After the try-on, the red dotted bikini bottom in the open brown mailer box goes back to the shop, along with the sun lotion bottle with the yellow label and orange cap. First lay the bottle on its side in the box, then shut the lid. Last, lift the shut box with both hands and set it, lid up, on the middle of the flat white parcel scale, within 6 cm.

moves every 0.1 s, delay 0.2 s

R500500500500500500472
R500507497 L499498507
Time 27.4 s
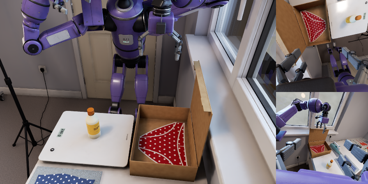C536 R436566502580526446445496417128e355627529 L524601446500600500400500508128e587555499

R499518492500501499500 L497494518499500500500
R498530486499502499500 L494489530497499500500
R497539481499502499500 L491485540497499500500
R497537482500502499500 L492486538497499500500
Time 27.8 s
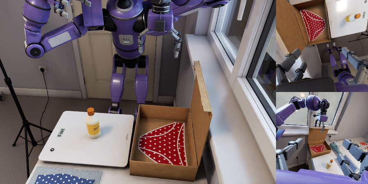C536 R436571500580525445444497417115e356632529 L523600451500600499400500507128e588555501

R498527488500502499500 L495491527e505494511
R499519491500502500500e505518516 L497494519500500500500
R499516492e485504545 L497494516500500500500
R499516492500501500500e469489574 L496494517
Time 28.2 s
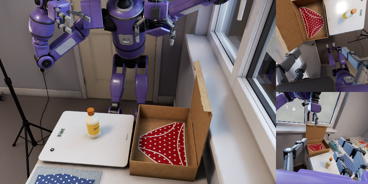C536 R435585493579523443442497419100e364651532 L520595465500600494400500506128e592553507

R498516493e467476583 L496493518499500500500
R498519492500502499500e474467579 L496493520e502502501
R499522489e483468566 L496492522499500500500
R499524488499502499500e492478546 L496493523499499500500
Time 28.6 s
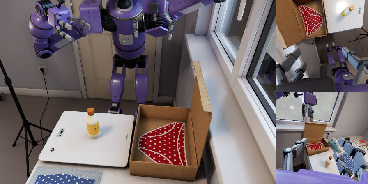C536 R434592490578523442441497419100e355648558 L518592472500600492400501506128e593551509

R498525487499502499500e499494527 L495491524498499500500e500498502
R498534484499502498500e506510515 L494491525e499500499
R498542479500503498500e510520510 L495492523499500500500e499497500
R498546477500504498500e512523508 L497496514
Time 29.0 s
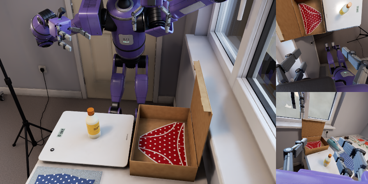C536 R434601485577522440439497421100e350639578 L517589482500599490400501505128e594551510

R498547477499503499500 L499498505
R499548477499503499500
R499547477500503499500 L500500499
R499547477500503499500
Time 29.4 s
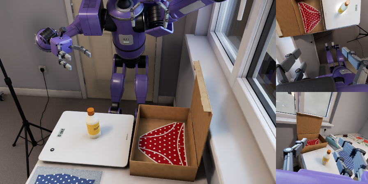C536 R433623474575518437436497423100e355649582 L515586488501599489400501504128e594551510

R499547477500503499500
R500547477500504499500
R501547477500504499500
R501547477500503499500
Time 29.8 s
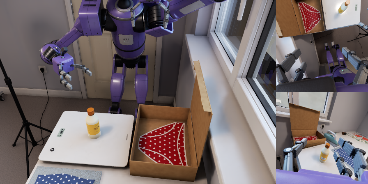C536 R433644464573516434433498426100e363660581 L515587488500599489400501505128e594551510

R501547476500503499500
R502546476500503498500
R503545478500503498500
R503538482
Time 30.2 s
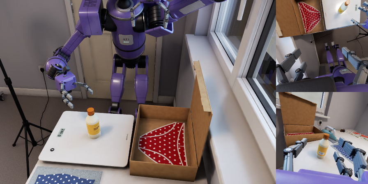C536 R434664454570514430430499429100e372671579 L515587488500599489400501505128e594551510

R503528486500502500500
R501515492
R500505498
hold
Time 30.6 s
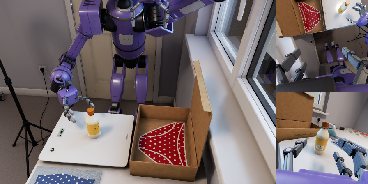C536 R436679447569512428428500431100e382679574 L515587488500599489400501505128e594551510

hold
R501502495500496500500
R503504490500491500500
R507506483500488500500
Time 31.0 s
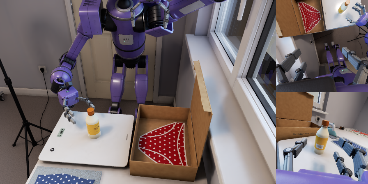C536 R436679446569512429428500430100e382679574 L515587488500599489400501505128e594551510

R513508479500487500500
R521509478500491500500
R526510479
R524509483
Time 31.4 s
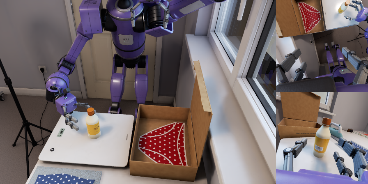C536 R440682439581511442441500419100e383680561 L515587488500599489400501505128e594551510

R518507488
R509504494
hold
hold
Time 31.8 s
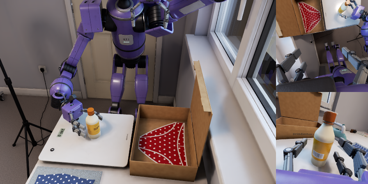C536 R450686432581512443443500418100e389682552 L515587488500599489400501505128e594551510

R500500500500500501460
R500500500500500501460
R500499500500500500460
hold
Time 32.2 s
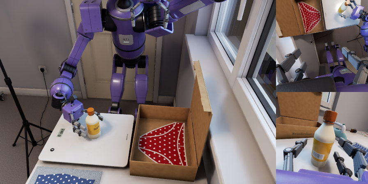C536 R450686432581512443442500418100e389682551 L515587488500599489400501505128e594551510

R500500500500500500460
R500500500500500500460
R500500500500500500460
R500500500500500500460
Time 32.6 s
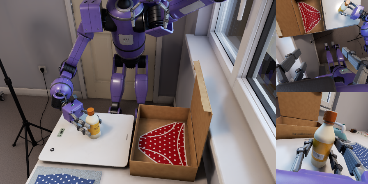C536 R450686432581512443442500418060e389682551 L515587488500599489400501505128e594551510

R500500500500500500460
R500500500500500500490
R500499500500500500490
R501493499500500500490
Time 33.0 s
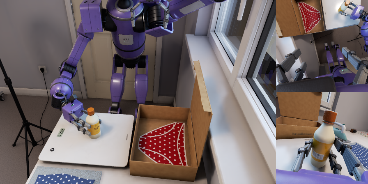C536 R450685432581512443442500418058e389682551 L515587488500599489400501505128e594551510

R503484499
R506474499e494494495
R507470500e493494494
R504479500
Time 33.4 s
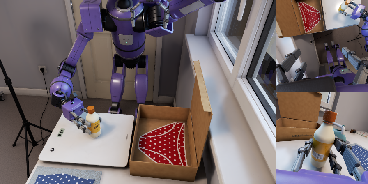C536 R450681432581513443442500418058e387681551 L515587488500599489400501505128e594551510

hold
hold
hold
R506496499504501501500
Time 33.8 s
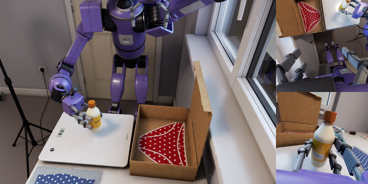C536 R452674432581512443442500418058e385679549 L515587488500599489400501505128e594551510

R513493498508503504500
R520489497512505506500
R524487498514506507500e486480476
R526484498515507507500e497486471
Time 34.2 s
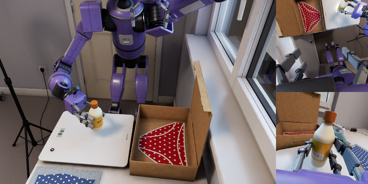C536 R456673431578520441440504420058e382676547 L515587488500599489400501505128e594551510

R526485497516508507500e507491466
R526486497516508507500e515493461
R527487496516507507500e521492457
R529489496516507508500
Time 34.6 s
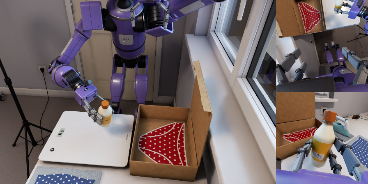C536 R467667430568543441430514430058e380670535 L515587488501599489400501505128e594551510

R531491497516507508500
R533494497516507507500
R535496496515507507500
R537498496515507508500
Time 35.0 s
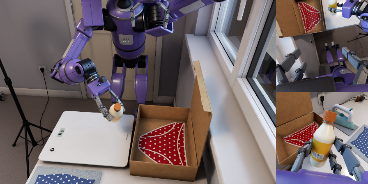C536 R480662428556564447421521443058e391665515 L515587488501599489400501505128e594550510

R539500496516507508500
R540502496516507508500
R540503496515507508500
R540504496515507507500
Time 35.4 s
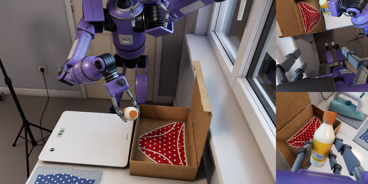C536 R496662426542581459413524457058e409657496 L515587488501599489400501505128e594550510

R540505497515507507500
R537510497515507508500e554478485
R532516498515507508500
R525527499515507507500
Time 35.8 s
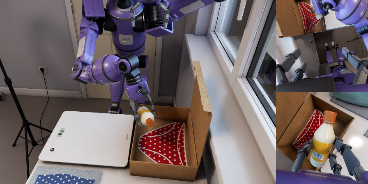C536 R514665425528593477406521473058e432646484 L515587488501599489400501505128e594550510

R519536499514508507500
R512547500514507507500
R506551500513506506500
R502548500510505504500
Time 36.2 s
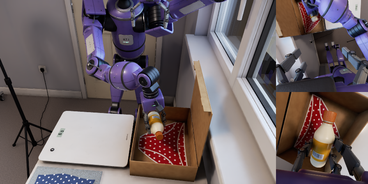C536 R524679424514599497402514488058e453638482 L515587488501599489400501505128e594551510

R501540499506504503500
R500527499503502502500
R500517499500501501516
R500508499499500500500
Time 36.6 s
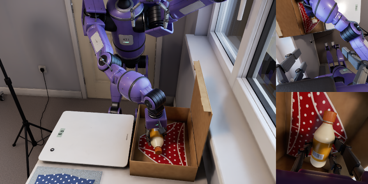C536 R525698425508599512400508496058e468632484 L515587488501599489400501505128e594551510

R499504499
hold
R500503500
hold
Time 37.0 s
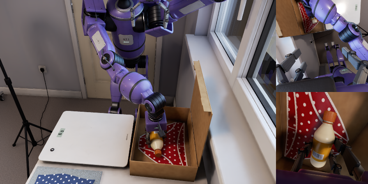C536 R525701424508599511400508496060e471631485 L515587488500599489400501505128e594551510

hold
hold
hold
hold
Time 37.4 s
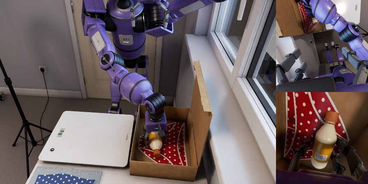C536 R526701425508599511400508496074e470631485 L515587488500599489400501505128e594551510

hold
R500488500500500499500
R500474499499501498500
R500460499498501498500
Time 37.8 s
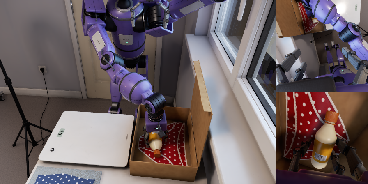C536 R526701425508599511400508496074e470631485 L515587488500599489400501505128e594551510

R501451500499501497500e487496494
R503447500499502496500
R505447500498503495500
R508448500497503494500
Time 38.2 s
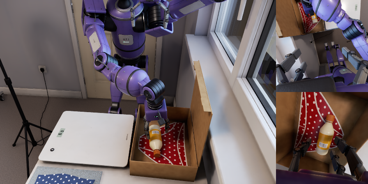C536 R526682424512599508401512498074e463632482 L515587488500599489400501505128e594551510

R510447500496503493500
R511448501496503492500
R512448500496504492500
R512448500496504492500e496480494
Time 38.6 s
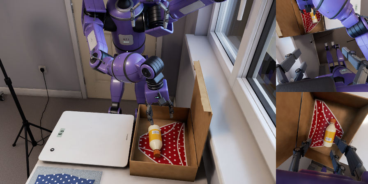C536 R529659424522598502402522501074e459627479 L515587488500599489400501505128e594551510

R512448500496504492500
R512448500496504492500
R514449500496503492500
R520451498495503491500
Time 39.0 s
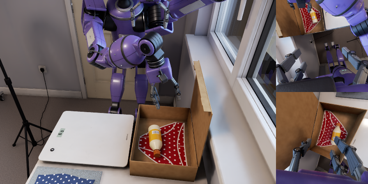C536 R534637424533594494406533506074e457619477 L515587488500599489400501505128e594550511

R528456498495504491500
R538468497496504493500
R544480495496503494500e530480507
R541490495497502495500e528486509
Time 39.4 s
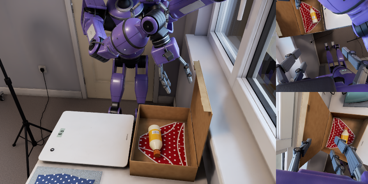C536 R545616424544589485411545508074e461610476 L515587488501599489400501505128e594550511

R532495497498502496500
R517498498
hold
hold
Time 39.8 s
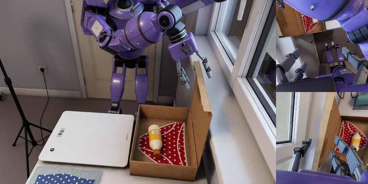C536 R560612422549585481414551509074e472602480 L515587488500599489400501505128e594551510

hold
hold
R503509499
R504519499
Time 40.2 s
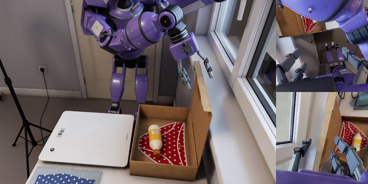C536 R561612422549585481415551509074e473601480 L515587488500599489400501505128e594551510

R495523500500499499500
R480521501500499497500
R463515503501499496500
R453510505502499495500
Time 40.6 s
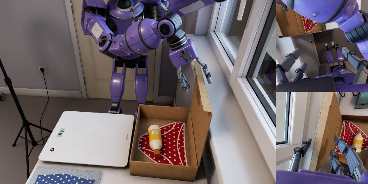C536 R560620422550584481415552508074e472607480 L515587488500599489400501505128e594551510

R450510506502499494500e459540499
R450514506502498494500e461540503
R452518505503497494500e461538506
R453523504503497494500e462537510
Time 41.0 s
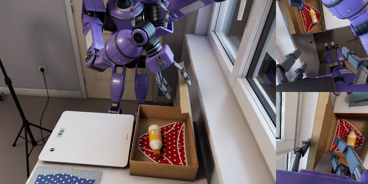C536 R540625424557580483420559508074e455624477 L515586488500599489400501505128e594551511

R457528504503497493500
R461532504503497493500 L500501499499499499500
R467538504503497492500 L501508491497498499500
R473542503503497491500 L501516480494496499500
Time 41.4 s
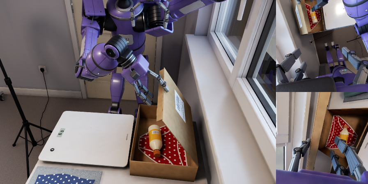C536 R520635426566574488426567507074e438641482 L515587488500599489400501504128e594550511

R475546502502498491500e481538527 L503526468491493499500
R477546502500499492500e484536529 L503532461488491499500
R479545502500499495500e486529526 L503534459487490499500
R483543501500500498500e489521521 L503533458487490499500
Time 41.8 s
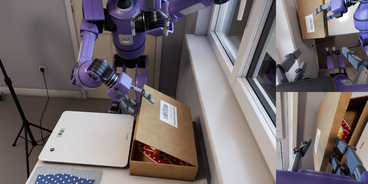C536 R510651427574567492434575507074e427657492 L516593480503598481400503498128e594553509

R486540499500500501500e492514515 L503534458487490499500
R489536498501500503540e495508510 L504534458487490499500
R492528497501500503540 L505534458487491499500
R494521498500500503540 L506534458488492500500e495512487
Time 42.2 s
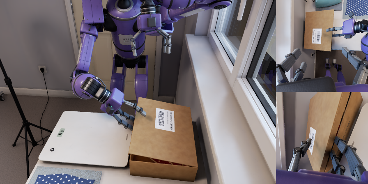C536 R501672428577564492437577506074e422668502 L517610459510592463402503481128e593557504

R497512500500500502540 L507534458489493500500e495512487
R499504500500500501540 L508533458490494499500
R500499500500500500537 L510533458491494499500
L511533458493495500500
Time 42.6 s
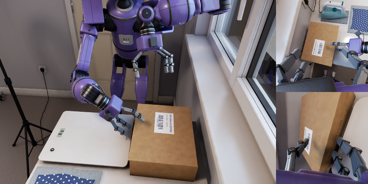C536 R499680427575566493434575507100e421669504 L520625441516585450405500469128e591562498

R500500500 L514532458494496500500
L515532459495497500500
L516532459496498500500e495515490
L516530460496498500500
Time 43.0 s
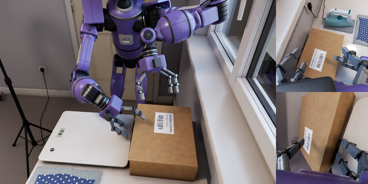C536 R499680427575566493434575507114e421669504 L525638425521581445407498463128e588570491

L513525467496498500500
L510519476
L505509486
L502502495499500500500
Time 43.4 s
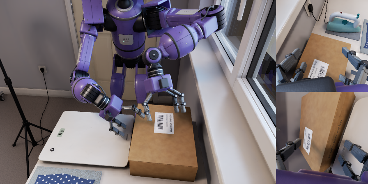C536 R499680427575566493434575507128e421669504 L532652408523578441409497459128e586577487

hold
hold
R502501500 L507508499
R505502499 L516516498500499500500
